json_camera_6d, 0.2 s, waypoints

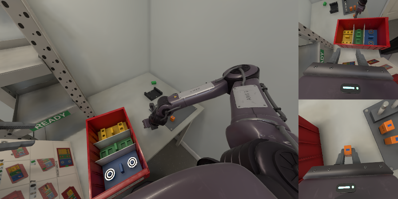R -4 167 678, -25 37 89, 92 -19 34, 20. L -387 113 323, 46 22 86, 46 77 -44, 50. Base. Head -24 45. Camera 645, 0 -70 -71
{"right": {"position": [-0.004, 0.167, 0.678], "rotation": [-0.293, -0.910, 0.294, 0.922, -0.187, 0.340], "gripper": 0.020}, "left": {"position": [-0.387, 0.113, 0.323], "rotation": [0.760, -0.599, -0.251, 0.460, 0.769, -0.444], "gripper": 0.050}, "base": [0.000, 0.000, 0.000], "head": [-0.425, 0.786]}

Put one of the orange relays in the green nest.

{"right": {"position": [-0.001, 0.167, 0.682], "rotation": [-0.337, -0.938, 0.086, 0.887, -0.286, 0.362], "gripper": 0.000}, "left": {"position": [-0.387, 0.113, 0.323], "rotation": [0.761, -0.599, -0.250, 0.460, 0.769, -0.444], "gripper": 0.050}, "base": [0.000, 0.000, 0.000], "head": [-0.422, 0.786]}
